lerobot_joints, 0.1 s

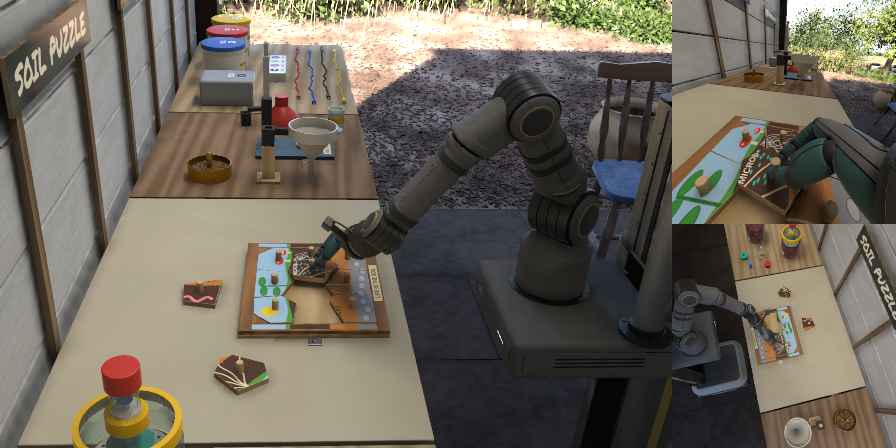R joints -38 27 -31 123 108 -38 8, 503 -68 895, 64 -11 -76, -17 -98 0, 3, tips 13 27 104, 13 47 106, 6 38 53. Torso joints 522. Base. Camera 556 1181 1630, -6 -88 -46, -100 5 3
{"j1.pos": -38.2, "j2.pos": 27.0, "j3.pos": -30.5, "j4.pos": 122.6, "j5.pos": 108.2, "j6.pos": -38.0, "j7.pos": 7.8, "grip.pos": 3, "thumb_x.pos": 12.9, "thumb_y.pos": 27.2, "thumb_z.pos": 104.4, "index_x.pos": 13.3, "index_y.pos": 47.1, "index_z.pos": 106.1, "middle_x.pos": 5.7, "middle_y.pos": 37.6, "middle_z.pos": 53.0, "t1.pos": 522.0, "forward.pos": 0.0, "left.pos": 0.0, "turn_left.pos": 0.0}

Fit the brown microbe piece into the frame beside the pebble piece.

{"j1.pos": -38.1, "j2.pos": 28.8, "j3.pos": -30.3, "j4.pos": 122.3, "j5.pos": 108.2, "j6.pos": -37.6, "j7.pos": 9.5, "grip.pos": 0, "thumb_x.pos": 13.6, "thumb_y.pos": 35.8, "thumb_z.pos": 102.2, "index_x.pos": 14.4, "index_y.pos": 37.5, "index_z.pos": 102.9, "middle_x.pos": 5.7, "middle_y.pos": 37.6, "middle_z.pos": 52.9, "t1.pos": 522.0, "forward.pos": 0.1, "left.pos": -0.1, "turn_left.pos": 0.0}
